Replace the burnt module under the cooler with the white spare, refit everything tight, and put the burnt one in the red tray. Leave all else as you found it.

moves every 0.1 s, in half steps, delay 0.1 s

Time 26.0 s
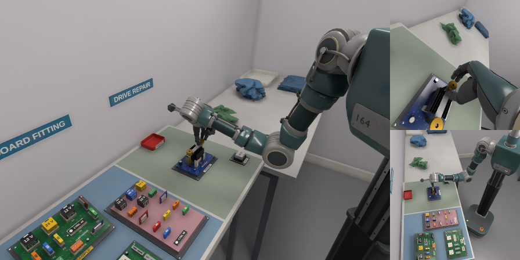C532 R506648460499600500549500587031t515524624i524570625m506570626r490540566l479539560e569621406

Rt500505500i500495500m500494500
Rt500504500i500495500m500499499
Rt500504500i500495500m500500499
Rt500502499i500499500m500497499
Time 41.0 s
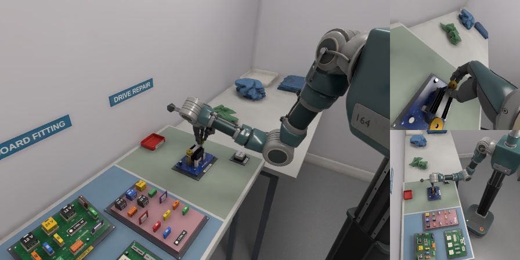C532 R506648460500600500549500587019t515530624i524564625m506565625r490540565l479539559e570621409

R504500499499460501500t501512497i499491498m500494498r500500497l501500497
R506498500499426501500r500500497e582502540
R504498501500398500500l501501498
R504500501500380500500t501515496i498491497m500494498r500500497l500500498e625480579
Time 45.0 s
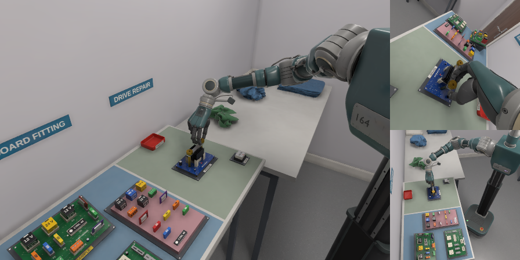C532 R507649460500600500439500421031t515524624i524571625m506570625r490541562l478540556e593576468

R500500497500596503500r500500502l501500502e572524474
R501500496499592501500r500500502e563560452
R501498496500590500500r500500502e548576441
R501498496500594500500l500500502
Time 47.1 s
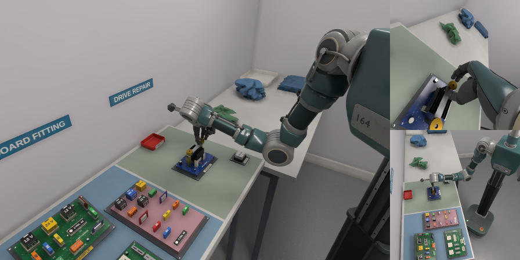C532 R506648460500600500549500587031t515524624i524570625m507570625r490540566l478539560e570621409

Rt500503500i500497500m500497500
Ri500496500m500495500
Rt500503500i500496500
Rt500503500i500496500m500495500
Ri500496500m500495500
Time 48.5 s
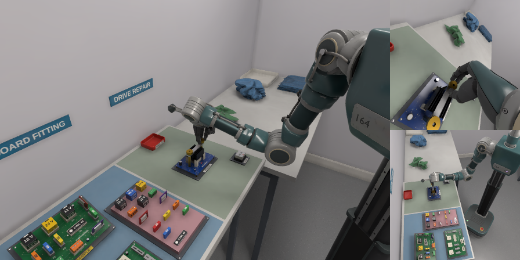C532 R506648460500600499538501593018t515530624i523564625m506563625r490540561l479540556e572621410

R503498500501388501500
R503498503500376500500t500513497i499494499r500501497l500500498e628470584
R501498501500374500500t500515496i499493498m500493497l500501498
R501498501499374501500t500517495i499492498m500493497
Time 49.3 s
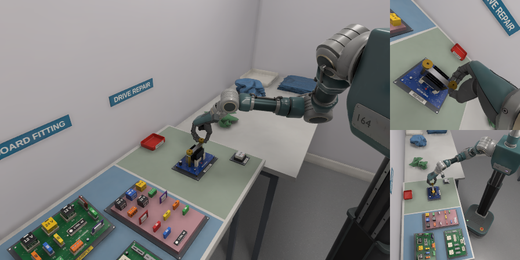C532 R507649460500600500405500531017t516530624i523563625m506562625r490541557l478541552e612602444

R497498503500406500500e475398589
R497498503500410500500r499502499
R497498503500410500500e447462538
R497498503500408500500
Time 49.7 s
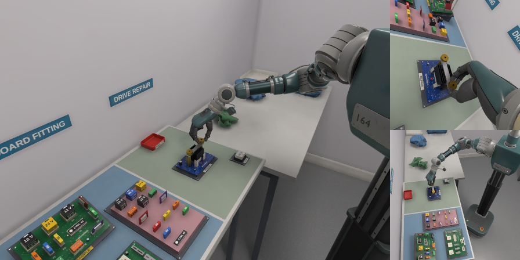C532 R507648460500600500406500465017t516530624i523563625m506562625r490543556l478542551e609582463

R497498503499402501500
R496500501500388500500
R497498500500378500500t498516494
R497498500500374500500
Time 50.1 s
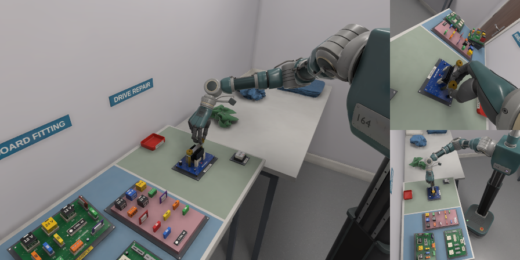C532 R507649460499600500454500411017t516530624i523563625m506562625r490543556l478542551e595579467

R499498501500374497500
R499498501501374499500
R500498503501380499500t497516495
R500498500501390499500
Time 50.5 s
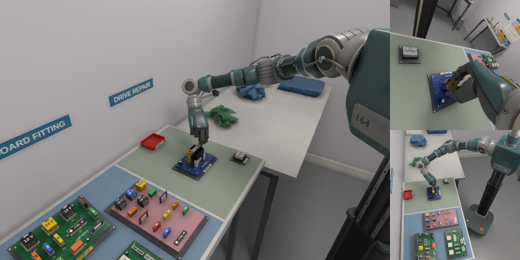C532 R507649460499600499539500408017t516531623i524564625m506562625r490543556l478542551e571575467

R499498501501416499500
R500498500501456499500
hold
R500498500
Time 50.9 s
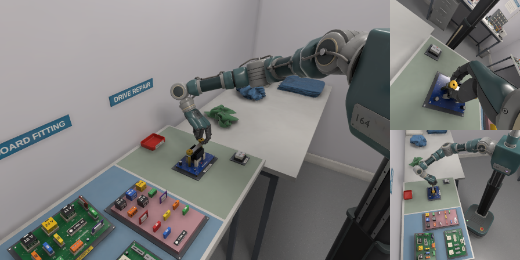C532 R507649460499600499577500436017t514531623i524564625m506563625r490543556l478542551e561576464

hold
Rt499508498i499495499m500495499
R500498500500504500500t500501500i500499500m500499500
R500498500500516500500t500499500i500501500m500501500
R500498500501538501500t500499500i500501500
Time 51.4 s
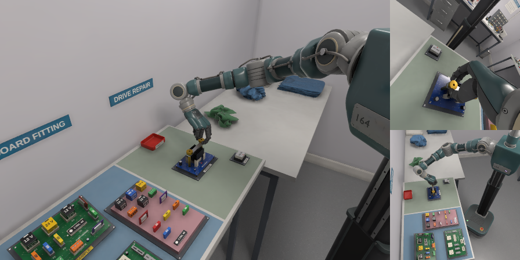C532 R507648460500600499577500436019t514530624i524564626m505564626r490543556l478542551e561576464

R500500500503564500500t500498500i500502500m500502500
R501498499500594500500t500497500i500502500
R501498499500616500500t500496500i499503499m500503499
R504496499500624500500
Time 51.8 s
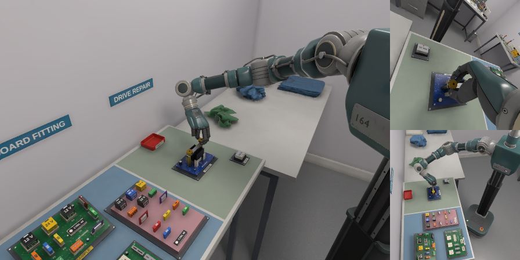C532 R506649460500600500544500410024t514528624i524568626m506567626r490543556l478542551e567576466

R504498499500626503500
R504498499500626503500i500501500r500499502l500499501
R504496499500622500500t501499500r500498506l500500503e612512491
R504496499500612500500t501498501r500499504l500499504
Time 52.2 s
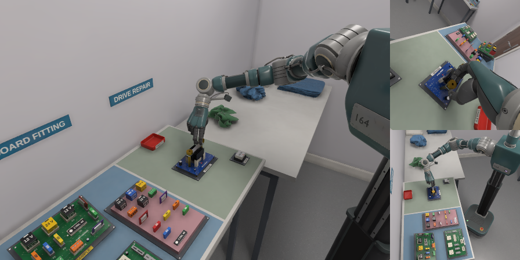C532 R506649460500600500459500409029t514525624i523570625m506569625r490543556l478541551e589577468

R501498499500602503500m501501501r501497504l501497504e581510482
R500500497500596503500r500498504l501498504e571548458
R501500496501594501500l501499504e558572442
R501498496500596500500r500500502
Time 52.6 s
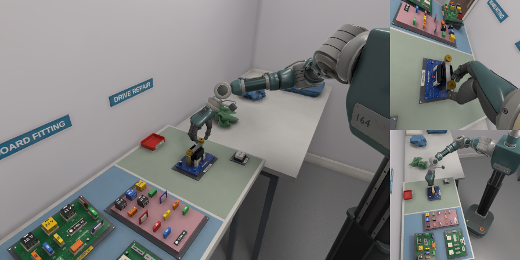C532 R507648461500600499408500461032t515523624i523570625m506570626r490540562l478539557e607580464

R501498496500598500500r500500502e525590420
R500500497500602500500
R499502496500612500500r500501501
R499502496501620499500
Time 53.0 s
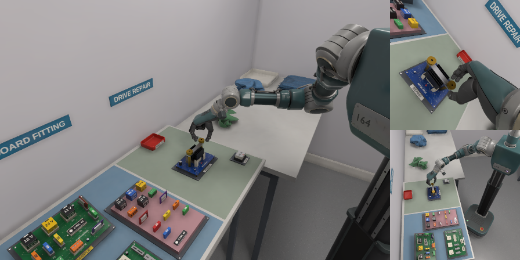C532 R507648461500600499404500528032t515523625i523570625m507571626r490540565l479539559e613599448

R500502494501626499500
R500500494501626499500
R499500493500626497500e376550406
R500500494500626497500
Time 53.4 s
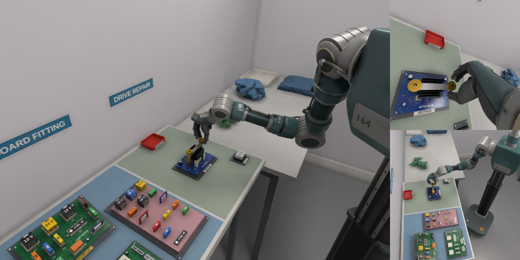C532 R507648460498600499459500591032t515523625i523570625m507571626r490540566l479539559e598618423

R500502494500616497500
R500502494500602497500e386500455
R500498494500566497500
R501498496499530499500
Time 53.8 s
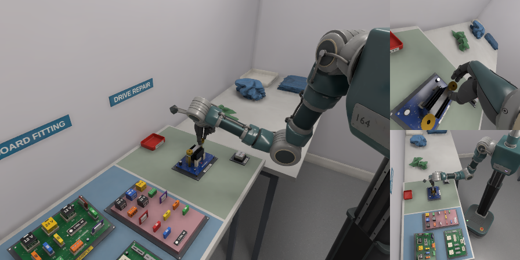C532 R506648460499600500538500593032t515523625i523570625m507571626r490540566l479539559e574622409

R503498497499506499500
hold
R503498497
hold
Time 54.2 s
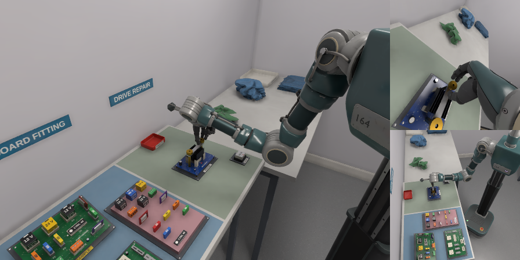C532 R506648460500600500549500587032t515523625i523570625m507571626r490540566l479539559e570621408

Rt500502500m500497500
Rt500506500i500497501m500494500
Rm500494500
Rt500505500i500495500m500494499
Rt500505500i500493500m500499500
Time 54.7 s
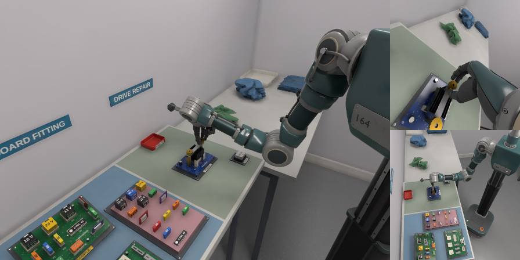C532 R506648460500600500549500587024t515528625i523568626m507566626r490540566l479539559e570621408

R501498499t500500499i500494500
Rt500503499i500498499m500497499
Rt501511497i499496498m499493497r500500499l500500499
R501498499500498500500t502516496i499494498m499492497r500500497l501500497
R501498499500482500500i499494498
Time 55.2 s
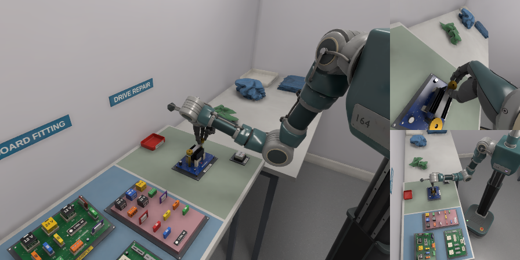C532 R506648460500600500549500587020t515529624i524564625m506564626r490540565l479539559e570621409

R504498499500458500500r500500497l501501497
R506498500500424500500i499493498m500492497r500500497l501501497
R504498501500394500500t501514496e614494559
R503498503500378500500t499515495r500500497l500500498
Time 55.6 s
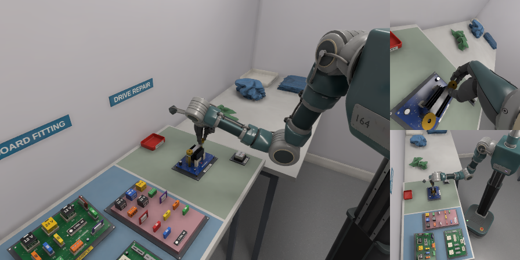C532 R506648460500600499523500597018t516530624i523564625m506563625r490540561l479540555e578622411

R503498503499374501500t499517495i499492498l500500498e627458591
R503498503499374501500t499519494m500492497r500501497
R501498501500374503500l500501498
R501498501500378503500i499491497
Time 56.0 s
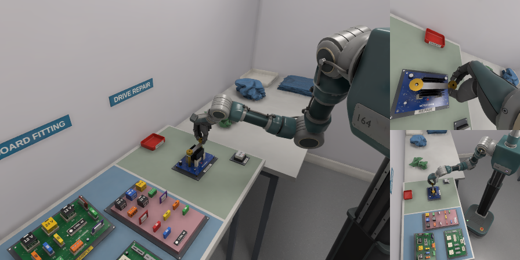C532 R507648460501600500440501580018t516530624i524564625m506562625r490540558l479540553e603615429

R501498501499384501500r499501499
R499496501499392501500
R499496501499402501500t498518494r499501499l500501499
R499498501500406500500e466414576
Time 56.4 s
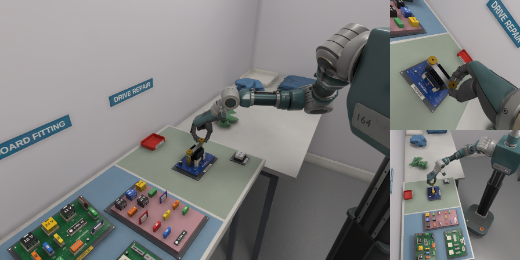C532 R507648460501600500401501511017t517531624i524564625m506563625r490542557l479541551e613593453

R499498501500408500500
R499496501500406500500
R499496501499404499500
R499498501499392499500
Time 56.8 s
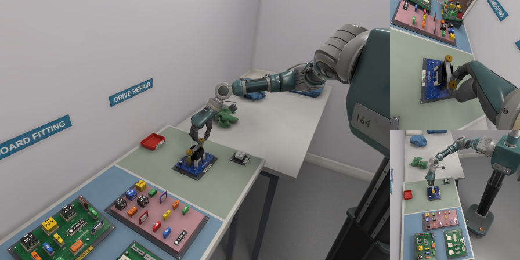C532 R507648460500600501415501448017t516531624i524564625m506563625r490542556l478542551e605580465

R499496499499380499500
R499496499499374499500
R500496500499374499500
R501494501499374499500
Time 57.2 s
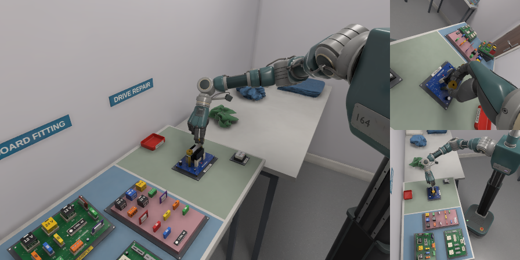C532 R507648460500600500478500402017t515531624i524564625m506563625r490542556l478542551e584577468

R503494500500376500500
R503494500501386499500
R503492500500406497500
R503488500500446497500
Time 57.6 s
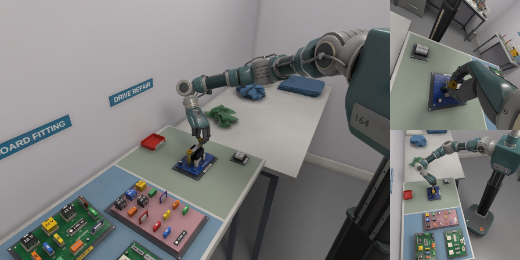C532 R507648460499600500559500420017t514531624i524564625m506563626r490542556l478542551e565575466

R503486500500480500500e486490500
R504484501e493482507
R503482500e493482507
R503486497
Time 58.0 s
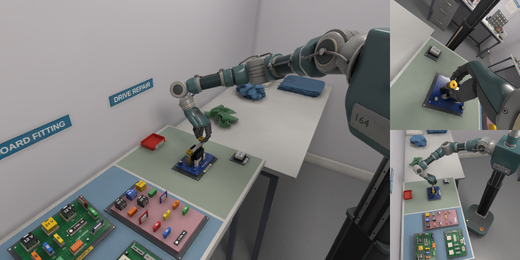C532 R507646461500600500577500436017t514531624i524564625m506564626r490542556l478542551e561573465

hold
hold
hold
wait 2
R506498500500502500500
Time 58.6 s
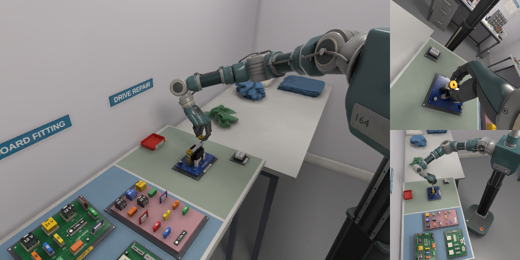C532 R506644460500600500577500436017t513531624i524563625m506563626r490542556l478542551e561572466

R513494513500518500500
R520490526500540500500
R524490533501558501500
R525494531501568501500e538456527
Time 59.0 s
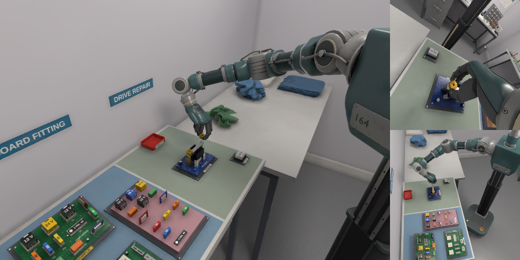C532 R508644463500600499568500427017t513531624i524563625m506564626r490542556l478542551e564570468

R522496528500574500500t503517495m501490496r500501500e541454524
R520496523500574500500
R520498520501572501500
R520502520501578501500
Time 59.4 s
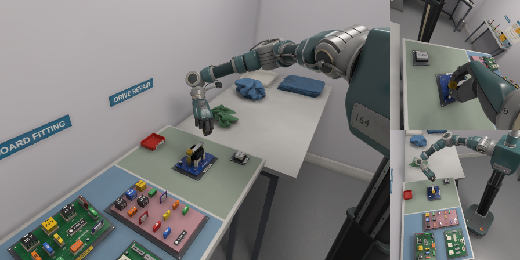C532 R512643469500600500524500403017t514531624i524563625m507563626r490543556l478542551e573561473

R524504524500590500500
R524508527499598501500e610546487
R522512526501602501500e615566471
R518518521501602501500e606572460
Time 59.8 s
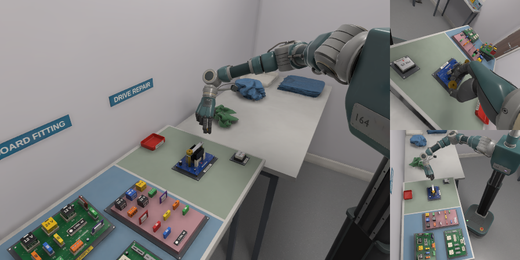C532 R516644474500600500464500407017t514531624i524563625m507563626r490543556l478542551e591565473

R514522517501602501500e594568452
R510526513501600501500t503518494i497491497m499491496e578556451
R507528507501600501500e564560445
R506530503501598501500e550568437
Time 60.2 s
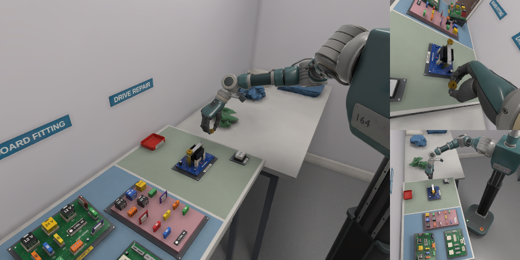C532 R519649479500600500411501454017t514531624i524563625m507563626r490543556l478542551e612578464

R503532500501594501500e534574435
R500534497501594501500e515582427
R497538497500594500500e493600408
R499540496500598500500
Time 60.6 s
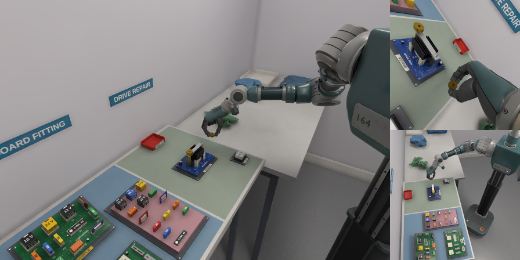C532 R520655480500600500402500520017t515531624i523564625m506563625r490543556l478542551e620592450

R499546496500600500500
R497548494503594500500
R497544494501568499500
R497536494501540499500
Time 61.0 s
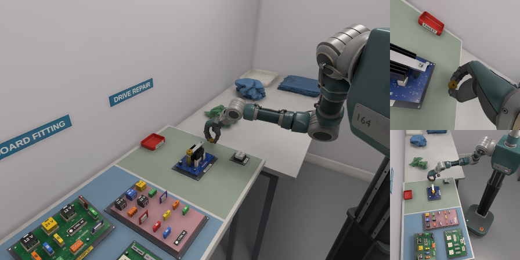C532 R520664480499600500436500577017t515531624i523564625m506563625r490543556l478542551e612613427

R499526499501518499500t501515495i499492498m500493497
R500520497t500512497i499494499m500494498
Ri499494498
Ri499493498
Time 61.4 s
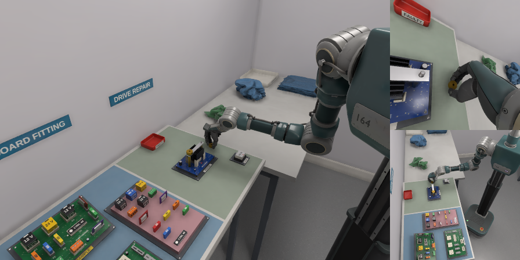C532 R519670480500600501452499588018t515531624i523564625m506563625r490543556l478542551e606618419

Rt500513496
R501500499
hold
hold
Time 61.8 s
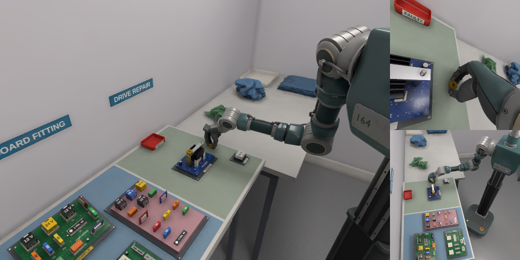C532 R519670480500600501452499587018t515530624i523564625m506563625r490543556l478542551e606618419

hold
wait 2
R500502497
hold
hold
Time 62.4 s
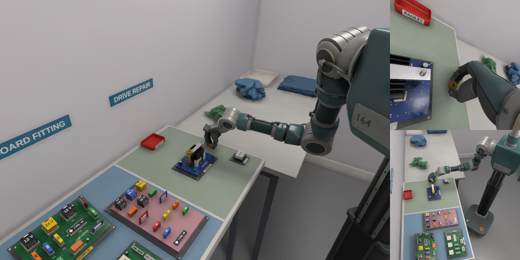C532 R519670480500600501451499587018t515530624i523564625m506563625r490543556l478542551e606618419

Rt501514496
Rt501507498i499497499m500497499
Rt500499500i500501500m500501500
hold
R501500499t500499500i500502500m500502500
Rt500498500i500502500m500502500
Rt500497500i500503500m500503500
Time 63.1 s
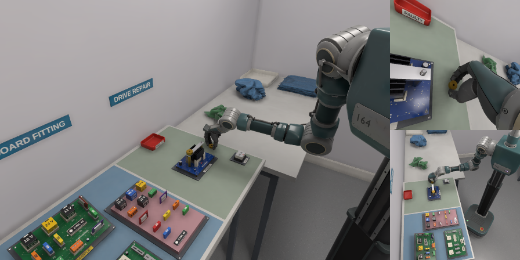C532 R519670480500600501451500587022t514528624i523566625m506565625r490543556l478542551e606618419

Rt500492500i500508500m500508500r500499504l500499501
Ri500506500l501498505
Rr501497504l500499504
Rr500499505l501499506
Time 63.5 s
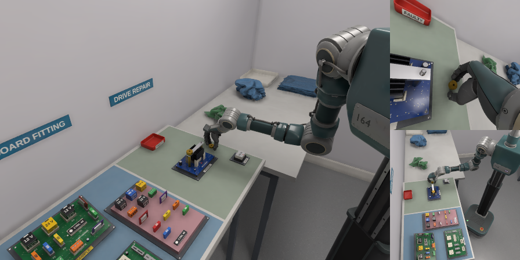C532 R519670480500600501451500587037t514521624i523573625m506573626r490542560l478540554e606618419

Rr500499505
Rr500501503l501499504
R500490497r500500502l500500502
R500478497t501500500l500500501
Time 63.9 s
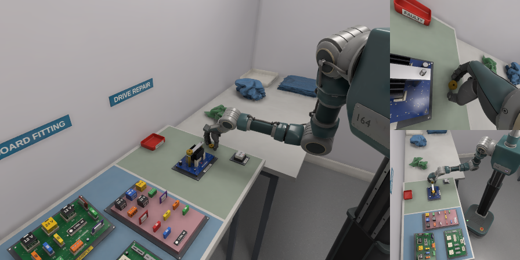C532 R519670480500600501451500587038t514520624i523573625m506573626r490541565l479539559e606618419

R501458499500502500500
R501442499500508500500
R500424497500516500500
R497408494500524500500
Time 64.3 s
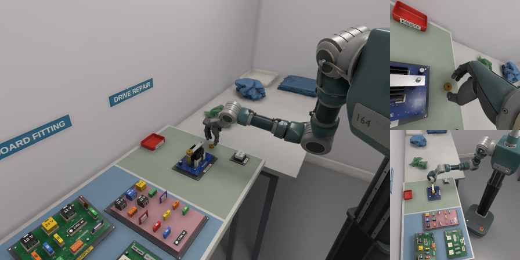C532 R519661480500600500455500589038t515520624i523573625m506573626r490540566l479539559e606618420

R487402482500532500500e455508503
R473412459500536500500
R459438436500538500500
R450470418499540499500
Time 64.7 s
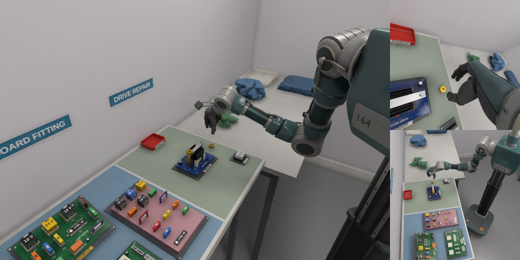C532 R516643475499600501476499597038t515520624i523573625m506573626r490540566l479539559e598619419

R444490406499542499500
R443498405500542500500
R443502408501538499500
R445506408500536500500e423496447
